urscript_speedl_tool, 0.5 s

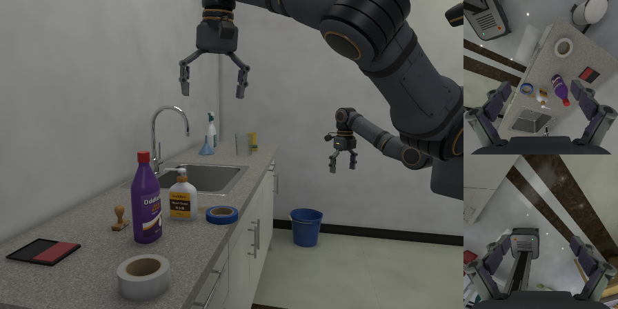R 458 344 1319, 0 100 0, 86 0 52, 106. L -40 22 711, -8 99 6, -96 -6 -27, 106. Camera 448, 0 20 98, 100 0 0

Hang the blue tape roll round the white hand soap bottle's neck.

speedl(in_tool([0.000, 0.000, 0.000, 0.00, 0.00, 0.00]), a=5) # right
rq_move(0) # right
speedl(in_tool([-0.162, 0.078, 0.199, -0.47, -0.42, 1.40]), a=5) # left
rq_move(0) # left
